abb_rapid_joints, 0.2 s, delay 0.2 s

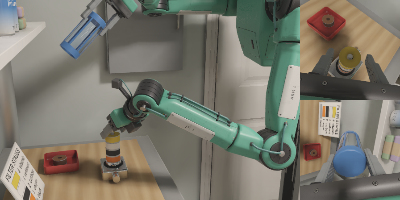R joints 90 -9 -75 79 -132 79 -38, 629 266 1331, 64 35 -69, 55 42 72, 56. L joints 8 13 2 109 44 -80 143, 593 223 1004, 52 -52 -68, -70 -71 1, 63. Torso joints 822. Camera 470 1197 1387, 1 -96 -28, -100 -1 -1
T_ROB_R: MoveAbsJ [90.0,-9.4,-75.5,79.3,-132.5,79.4,-37.6], vmax, fine, tool0;
T_ROB_R: g_MoveTo 56.1;
T_ROB_L: MoveAbsJ [7.7,12.7,2.2,109.2,43.9,-79.7,142.6], vmax, fine, tool0;
T_ROB_L: g_MoveTo 63.2;
Set_torso [822.1];

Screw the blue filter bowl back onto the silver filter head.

T_ROB_R: MoveAbsJ [90.4,-9.7,-80.5,73.8,-116.4,81.6,-70.5], vmax, fine, tool0;
T_ROB_R: g_MoveTo 46.3;
T_ROB_L: MoveAbsJ [5.2,19.3,6.9,105.5,60.7,-83.3,127.6], vmax, fine, tool0;
T_ROB_L: g_MoveTo 45.2;
